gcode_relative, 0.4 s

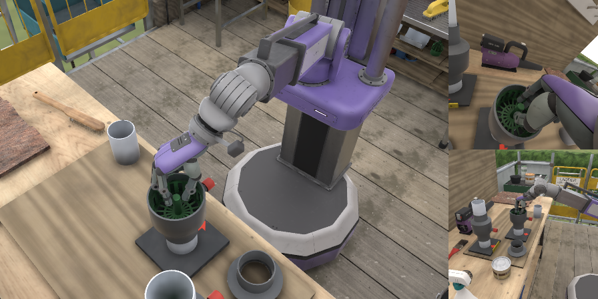R 755 107 1092, 17 13 -98, 78 -62 6, 17, tips 15 31 122, 23 65 123, 6 62 124, -7 29 65, -17 31 57. Base. Camera 1076 483 1779, -51 -42 -75, -63 77 0

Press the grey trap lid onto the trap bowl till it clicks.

G91 G1 X-5.2 Y19.5 Z35.9 A1.2 B-0.5 C-1.4 S53.2
M100 (thumb) -0.1 -12.9 -0.2
M100 (index) 0.6 15.9 0.2
M100 (middle) 1.0 14.1 -0.2
M100 (ring) -1.4 1.3 9.0
M100 (little) -1.1 0.8 10.4
